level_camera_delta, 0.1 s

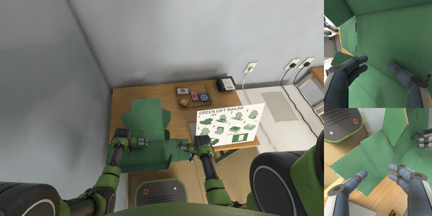R 133 967 266, -56 80 21, -75 -60 28, 46, tips 0 -32 146, 12 31 147, -12 31 147. L -124 985 297, 63 77 6, -77 64 -8, 45, tips 0 32 145, 12 -31 147, -12 -31 147. Base. Camera 1023, 0 86 51, 100 0 0

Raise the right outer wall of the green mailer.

R520500465501477503499t500500500i500500500m500500500 L502506499500500499510t500510502i500500500m500500500 B500500500
